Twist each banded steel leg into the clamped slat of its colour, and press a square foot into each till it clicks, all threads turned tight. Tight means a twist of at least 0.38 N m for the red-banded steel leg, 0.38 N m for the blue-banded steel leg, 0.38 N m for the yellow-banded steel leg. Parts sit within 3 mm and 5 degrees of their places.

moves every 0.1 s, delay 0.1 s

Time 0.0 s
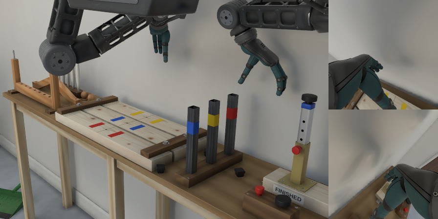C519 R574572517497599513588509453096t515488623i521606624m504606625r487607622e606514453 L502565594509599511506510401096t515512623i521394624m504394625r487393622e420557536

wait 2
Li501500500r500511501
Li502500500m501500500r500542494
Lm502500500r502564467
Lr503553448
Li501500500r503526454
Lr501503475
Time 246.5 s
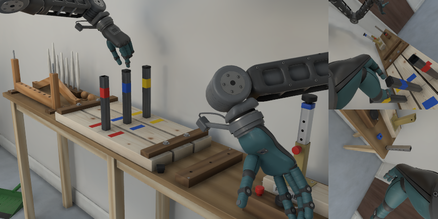C519 R547592387490564424589540523096t515488623i521606624m504606625r487607622e614528434 L468570587523594524428500570018t515477624i516431626m506456574r490459566e389509525

L533499458501483500500i499498499
L530509453500483500500
L524514452500484500500t500501501i500498500
L520518451500484499500
L517521450500484499500t500501500
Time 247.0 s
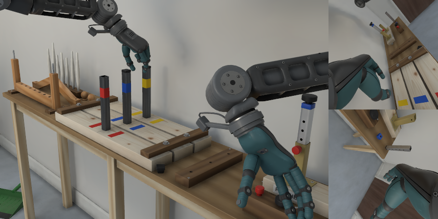C519 R547592387490564424589540523096t515488623i521606624m504606625r487607622e614528434 L482574563514594531411499545021t515478625i516429626m506456574r490459566e382507515

L516522449500485500500i499499500
L516522449500485500500t500501500i499498500
L516522450500485500500t500501500
L516522450500485500500t500501500
L516522451500485500500t500501500
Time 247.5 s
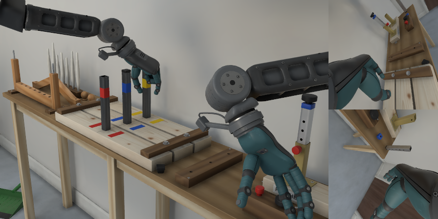C519 R547592387490564424589540523096t515488623i521606624m504606625r487607622e614528434 L491586536506594533402500518022t515479624i515427626m506456574r490459566e384517496

L516522451500485500500i500499500e522525430
L516524453501485500500
L515529455501485500500t500501500
L513536462501485500500
L510543470500486501500
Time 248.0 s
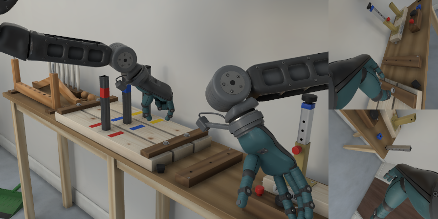C519 R547592387490564424589540523096t515488623i521606624m504606625r487607622e614528434 L498601512497594534401500489024t515480624i515426626m506456574r490459566e400526458

L507547481500488501500
L504546491501491500500
L501538499501493500500
L500526502500496500500
L500513502500498500500
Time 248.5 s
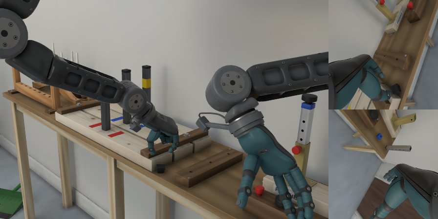C519 R547592387490564424589540523096t515488623i521606624m504606625r487607622e614528434 L500623507491594533404500473024t515480624i515426626m506456574r490459566e417529445

hold
L500501500
hold
L500501501t500499500i500501500
L499506501500501500500
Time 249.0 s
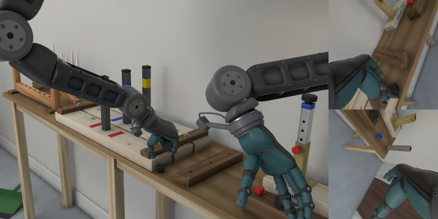C519 R547592387490564424589540523096t515488623i521606624m504606625r487607622e614528434 L500624508490594533404500473024t515480624i515426626m506456574r490459566e418530445

L499513502500502500500i500502500
L499519504500502500500t500498500
L500521504500502500500t500499500i500502500
L500517503t500498500
L500512502t500499500
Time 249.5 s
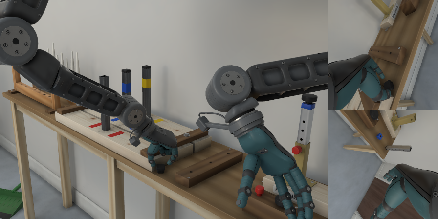C519 R547592387490564424589540523096t515488623i521606624m504606625r487607622e614528434 L500633509491594533403500476021t515478624i515428626m506456574r490459566e419533450

L500507501
hold
hold
Lt500494500i500506500
Lt500489500
Li500507500
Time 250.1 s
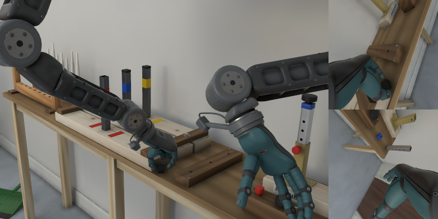C519 R547592387490564424589540523096t515488623i521606624m504606625r487607622e614528434 L500635509491594533403500476017t515475624i515431626m506456574r490459566e420534451

Lt500496500i500507500
Lt500498499i500508498
Lt501490496i502515495m500500497r500500498
Lt502481493i503520492r500500497
Lt502478493m500500497
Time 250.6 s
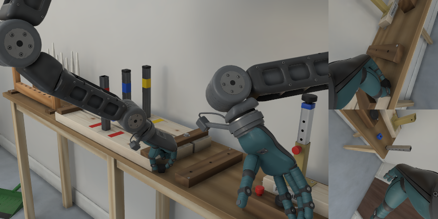C519 R547592387490564424589540523096t515488623i521606624m504606625r487607622e614528434 L500635509491594533403500476011t515472624i515436625m506456573r490459565e420534451

Lt502478493i503518494m500500497r500500497
Lm500500497r500500497
Lm500500497
Lm500500497r500500497
hold
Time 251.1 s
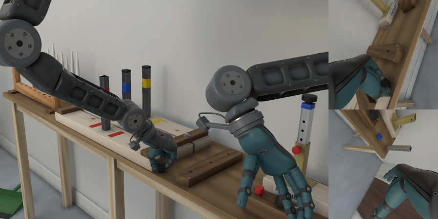C519 R547592387490564424589540523096t515488623i521606624m504606625r487607622e614528434 L500635509491594533403500476010t515471624i515436625m506456568r490459560e420534451

L500499500t501480494i503520493m500500497r500499497
L500492499
L500483497m500500497
L499473496500501500500m500500497r500499499
L497464499500502500500
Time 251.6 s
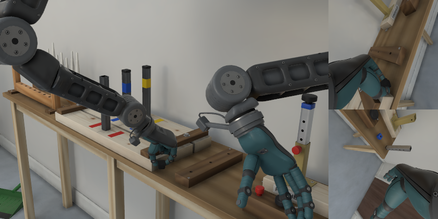C519 R547592387490564424589540523096t515488623i521606624m504606625r487607622e614528434 L500628508492594533403500476010t515471624i515436625m507456564r490458557e417531449

L491459507500506500500
L485456515500510500500
L481456520500512500500
L480457521500512500500
L479459522500513500500
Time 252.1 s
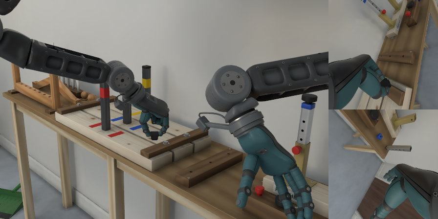C519 R547592387490564424589540523096t515488623i521606624m504606625r487607622e614528434 L492604516498594534400500493010t515471624i515436625m507456563r490458556e393524466

L478461525500514500500e461472557
L477463529500514500500
L476466531500514500500
L475469533499515500500
L474472535499515500500
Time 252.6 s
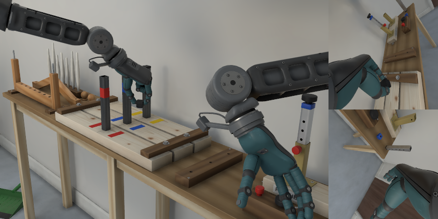C519 R547592387490564424589540523096t515488623i521606624m504606625r487607622e614528434 L481584530507594534402500521010t515471624i515436625m507456563r490458556e375503499

L474476535500514500500
L475480533500512500500
L476481533499512500500
L477482533499513500500
L475484534500513500500
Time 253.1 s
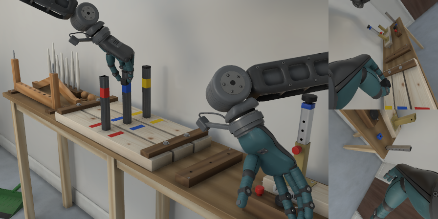C519 R547592387490564424589540523096t515488623i521606624m504606625r487607622e614528434 L467573548514594531410499544010t515471624i515436625m507456563r490458556e371481513

L472488536500513500500
L470494538499513499500
L470500536499512499500
L473504530500509500500
L480506522500507500500
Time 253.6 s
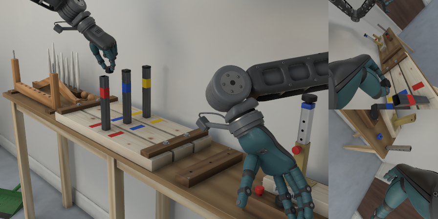C519 R547592387490564424589540523096t515488623i521606624m504606625r487607622e614528434 L452570567521594527422500562010t515471624i515436625m507456563r490458556e372481515

L487505514500504500500
L494502506
hold
L500500500
hold
L501501500
